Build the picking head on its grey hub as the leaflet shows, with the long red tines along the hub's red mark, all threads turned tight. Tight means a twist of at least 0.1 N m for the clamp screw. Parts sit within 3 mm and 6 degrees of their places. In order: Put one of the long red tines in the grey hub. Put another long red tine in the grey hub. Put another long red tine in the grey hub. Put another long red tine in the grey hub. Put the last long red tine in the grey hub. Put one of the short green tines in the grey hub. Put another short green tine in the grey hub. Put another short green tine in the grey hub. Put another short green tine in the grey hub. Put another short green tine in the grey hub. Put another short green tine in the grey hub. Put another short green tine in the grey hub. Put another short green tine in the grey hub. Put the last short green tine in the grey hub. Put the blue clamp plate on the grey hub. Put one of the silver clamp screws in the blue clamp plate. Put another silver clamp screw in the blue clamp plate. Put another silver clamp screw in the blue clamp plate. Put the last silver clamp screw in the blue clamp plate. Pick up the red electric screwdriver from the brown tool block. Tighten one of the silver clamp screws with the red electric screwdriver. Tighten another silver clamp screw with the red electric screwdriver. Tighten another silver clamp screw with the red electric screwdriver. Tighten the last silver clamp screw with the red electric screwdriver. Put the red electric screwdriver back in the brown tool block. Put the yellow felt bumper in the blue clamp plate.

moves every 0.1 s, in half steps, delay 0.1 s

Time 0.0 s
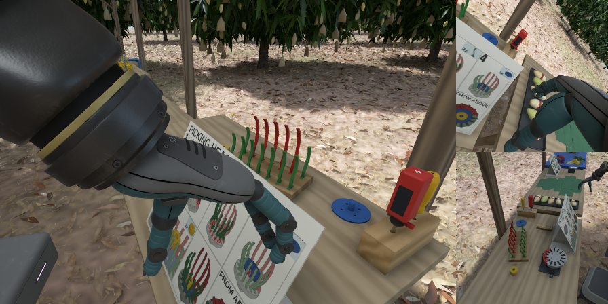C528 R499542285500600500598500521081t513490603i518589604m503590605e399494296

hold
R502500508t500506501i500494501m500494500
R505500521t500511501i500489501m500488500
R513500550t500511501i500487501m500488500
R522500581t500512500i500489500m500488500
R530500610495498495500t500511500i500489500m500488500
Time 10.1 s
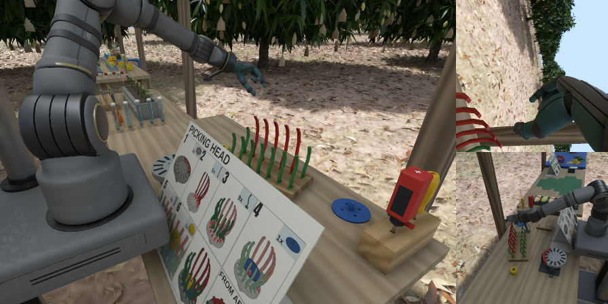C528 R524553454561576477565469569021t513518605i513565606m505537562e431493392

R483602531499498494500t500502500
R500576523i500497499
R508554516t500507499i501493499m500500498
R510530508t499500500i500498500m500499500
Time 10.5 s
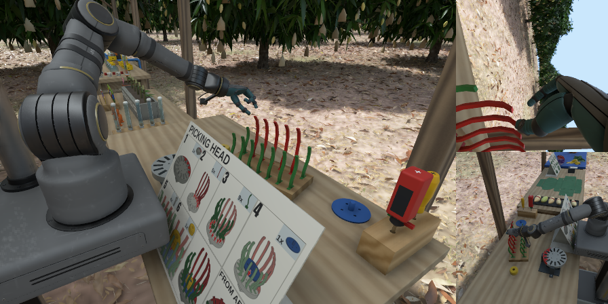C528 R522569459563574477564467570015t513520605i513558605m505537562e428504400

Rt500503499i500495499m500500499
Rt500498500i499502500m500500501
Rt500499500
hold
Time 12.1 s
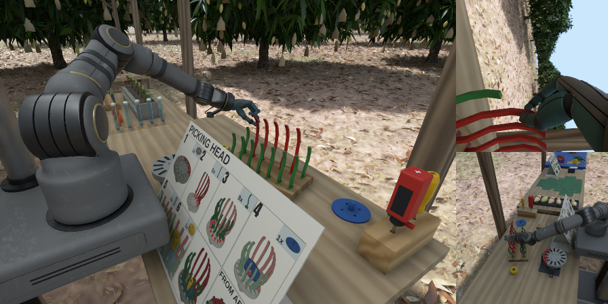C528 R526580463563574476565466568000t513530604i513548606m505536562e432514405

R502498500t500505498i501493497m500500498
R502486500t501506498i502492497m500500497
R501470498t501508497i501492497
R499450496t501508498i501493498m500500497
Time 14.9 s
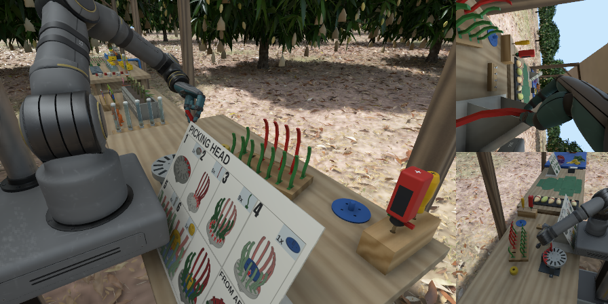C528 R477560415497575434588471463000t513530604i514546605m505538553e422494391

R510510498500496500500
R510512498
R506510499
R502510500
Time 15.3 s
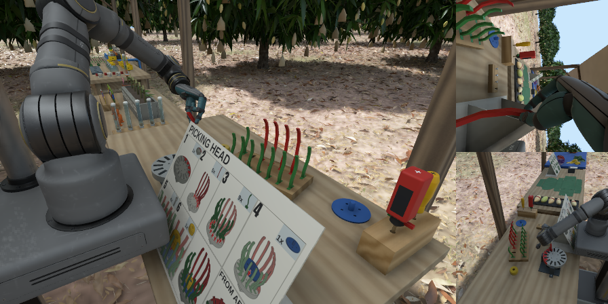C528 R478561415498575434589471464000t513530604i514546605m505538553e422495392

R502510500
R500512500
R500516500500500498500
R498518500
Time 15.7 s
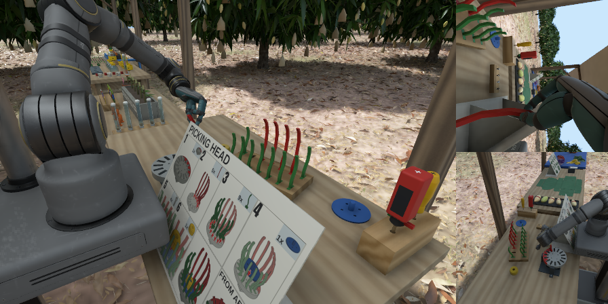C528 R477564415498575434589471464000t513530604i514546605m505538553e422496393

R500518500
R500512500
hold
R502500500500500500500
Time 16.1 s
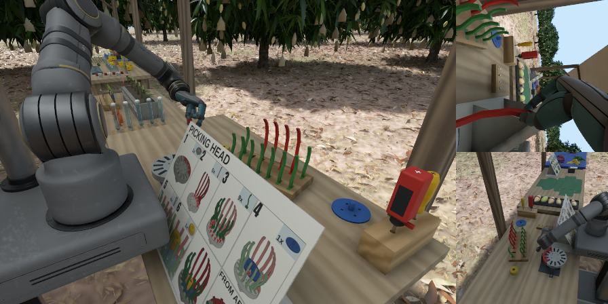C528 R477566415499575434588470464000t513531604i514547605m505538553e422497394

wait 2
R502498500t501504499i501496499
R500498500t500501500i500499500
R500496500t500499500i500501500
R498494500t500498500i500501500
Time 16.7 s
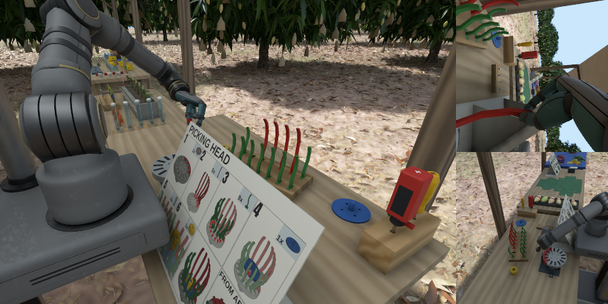C528 R477566415499575434588470464000t513530605i514547606m505538553e422497394

R495484503t500498500i500502500
R489472507t500497500i499503500
R482456511t500492500i499509500m500500502
R481448513i499509500m500499506
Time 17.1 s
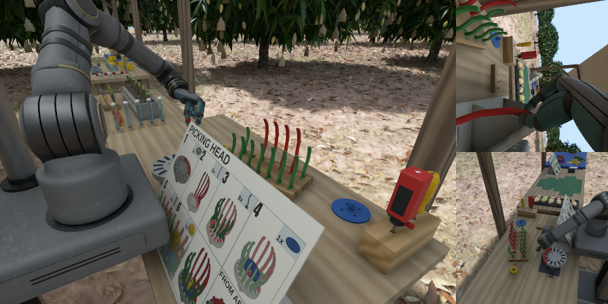C528 R476563416499575434588470464004t513527605i513550606m505538553e422496393

R490450517m500500504
R508460523500496498500m500500502
R540476527505484497500m500499503
R570492534511470495500
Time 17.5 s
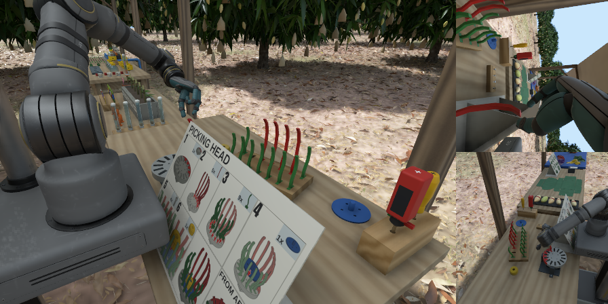C528 R474555420500575434589470465014t513521605i513558606m505537558e422495392

R600506537521454493500m500499503e506488490
R617516541527440491500m500500502
R630524542531430492500
R634528541532426494500
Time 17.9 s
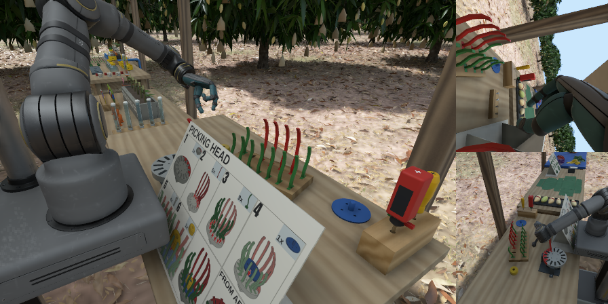C528 R492556427520582446594468487014t513520605i512558606m505536561e424492390

R626526534531434499500
R613522529525446500500
R588514521517464502500
R566510516511478501500
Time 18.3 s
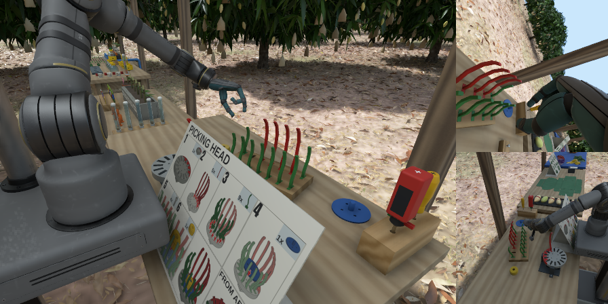C528 R513561434536588469593467516014t513520605i512558606m506536562e428490388

R537504509
R517502504
hold
hold
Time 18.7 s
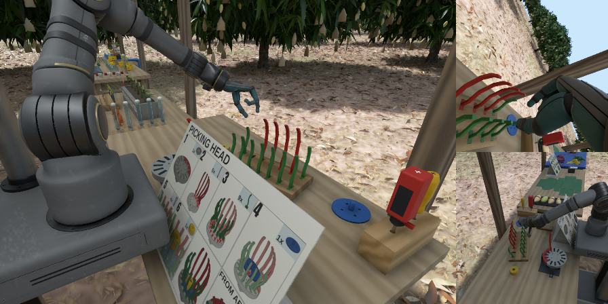C528 R519562436538589475592467521014t513520605i512558606m506536562e430490389

hold
B499500500
B490498500
B475496499
B459493499
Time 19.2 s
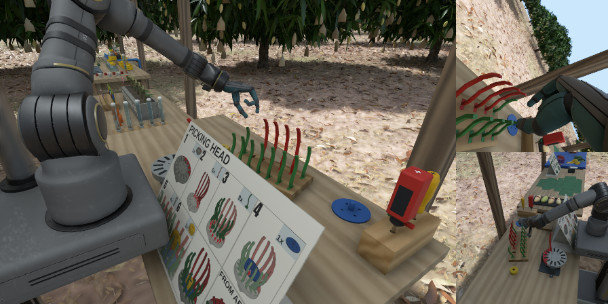C528 R517562434537589475592467521014t513520605i512558606m506536562e427490386

B450491499
B448491499
B455492498
B470495499
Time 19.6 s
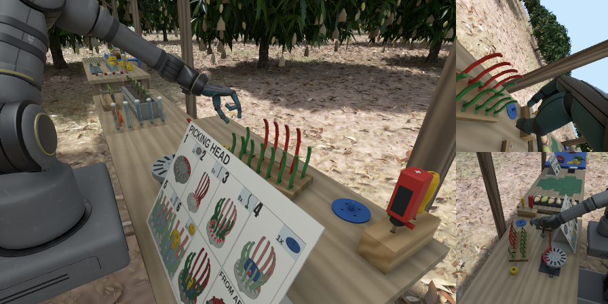C528 R501561420538589475592467521014t513520605i512558606m506536562e412490374

hold
R509504504
hold
hold
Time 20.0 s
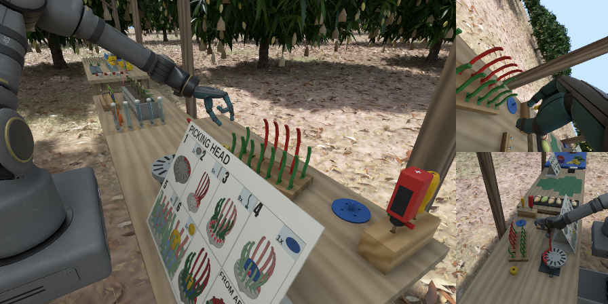C528 R500562418538589475592467521014t513520605i512558606m506536562e410490372

hold
hold
hold
R517502502
R535502508
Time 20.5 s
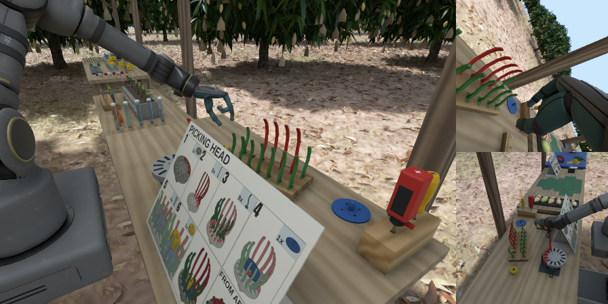C528 R499562418538589475592467521014t513520605i512558606m506536562e410490372

R570498517502496500500
R599488527504490501500
R620476536512472505500
R626466543520454507500
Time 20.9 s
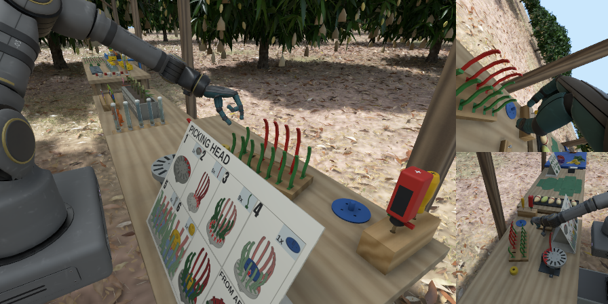C528 R511561422538589477591467523014t513520605i512558606m506536562e420494375

R623460547525442510500
R616460549526436512500
R607468547524440513500
R597476540523446511500
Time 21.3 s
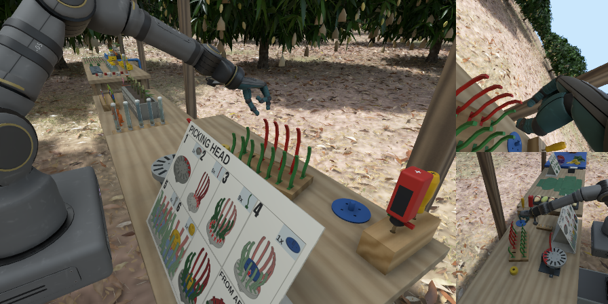C528 R531556431535594500582469548014t513520605i512558606m506536562e441493367

R581496525521454509500
R560522510517460510500
R541548498515468509500
R523568494512476507500
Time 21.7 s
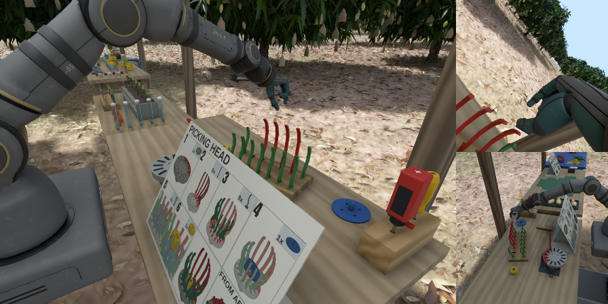C528 R544557436526595518569469565014t513520605i512558606m506536562e463501354

R514570499507484504500
R512560505
R508538508
hold
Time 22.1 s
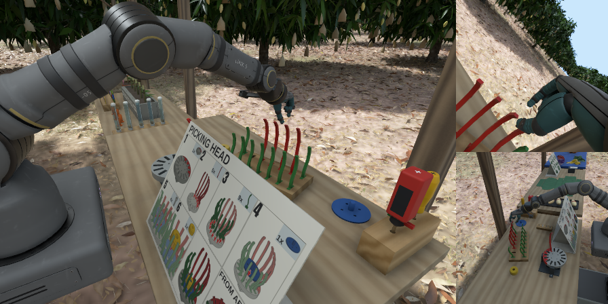C528 R547568436522595524564468570014t513520605i512558606m506536562e470509352

hold
R500500500
hold
Rt500501500i500498500
R503508503t500506500i500493500
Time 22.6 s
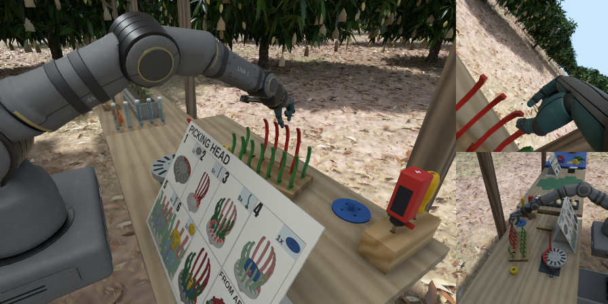C528 R547570437522595524564468570014t513520605i512558606m506536562e470510352

R508522508502502500500i500492500
R511532512t500505500i501492500
R511532512t500505500i501492500
R511528510t500505500i501492499
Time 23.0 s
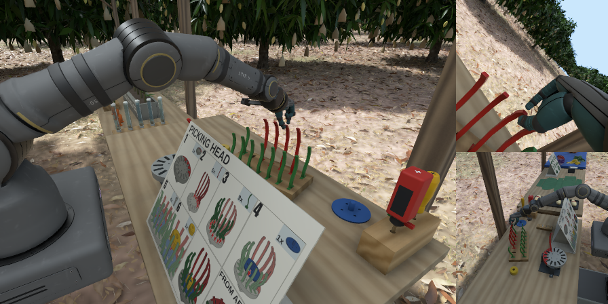C528 R548574438522594524564467569004t513526605i513550606m505536562e471514354

R510526508t500505500i501493499
R508524508t500506500i501497499
R508522508t500504498i501494498
R505518505t501507497i502489496m500500498
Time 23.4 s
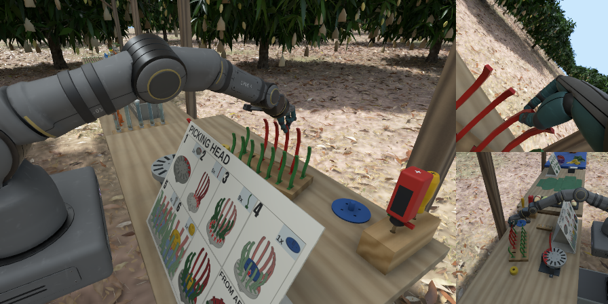C528 R550578440523594524564467569000t513530605i514547606m505536562e472519356

R503512503m500500497
Ri501492497
Rm500500497
R500500498
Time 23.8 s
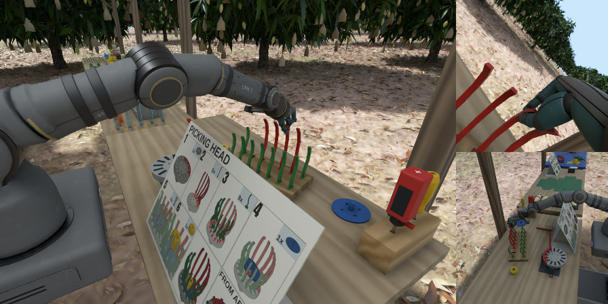C528 R550578441523594525564466569000t513528605i514544606m506536559e472521357

R500486498
R500464498m500500497
R500442498500502500500
R493418498500510500500
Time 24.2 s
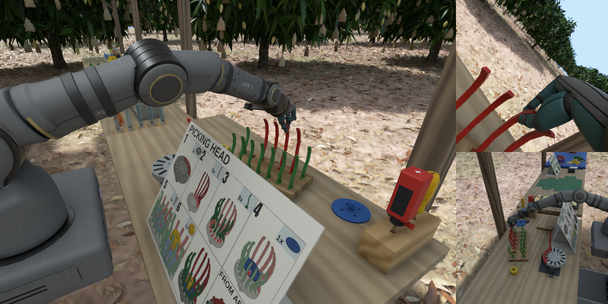C528 R550574441522594524565467569000t513527605i514543605m506536555e471518356

R483400498499524502500
R462388495497542503500i501495498m500501499
R441378488497560503500
R417384480496572501500
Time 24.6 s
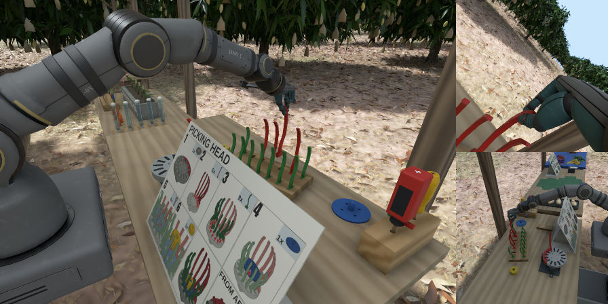C528 R545557440525595518577469555000t513527605i514543605m506537554e459503362

R394402473499580502500
R374436468499576502500
R363470462498568500500
R356496460498550500500
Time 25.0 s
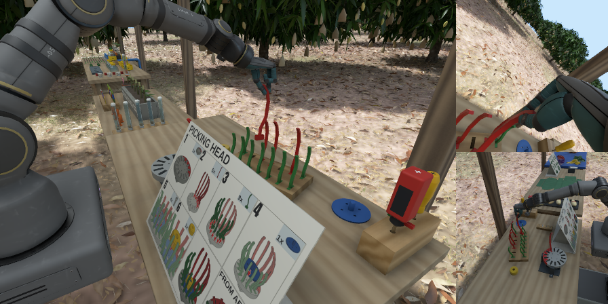C528 R525544435529596506594470517000t513527605i514543605m506537554e435491369

R352514459
R350526459498512500500
R350536459
R358540461t502510497m500500499
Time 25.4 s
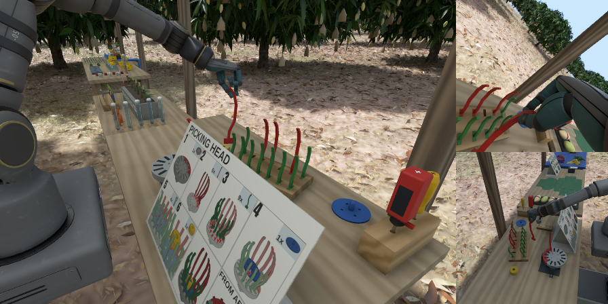C528 R500547428530595502595470505000t513527605i514543605m506537554e419483363

R369538463
R396538471
R424542478
R457546486
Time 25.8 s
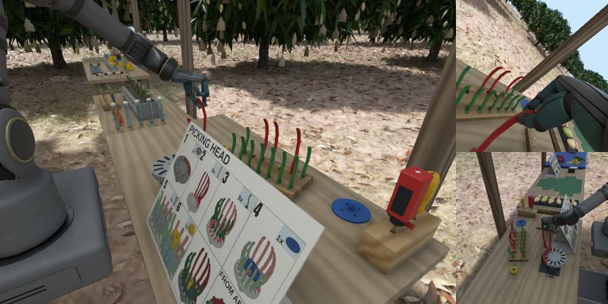C528 R480553423530595502595470505000t513527605i514543605m506537553e413479356

R482542492
R495530495
R500516498
hold
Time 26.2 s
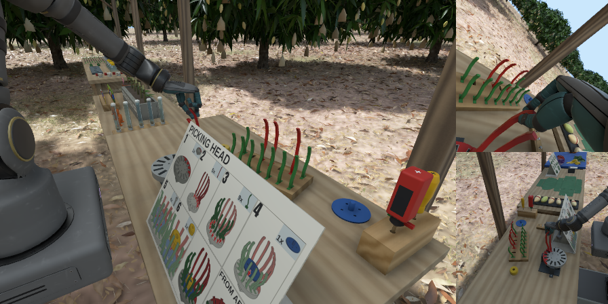C528 R478559422530595501595470505000t513527605i514543605m506537553e412480357

hold
R502500500
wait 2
R504500499500502500500
R506498500500504500500
R506498500500506500500
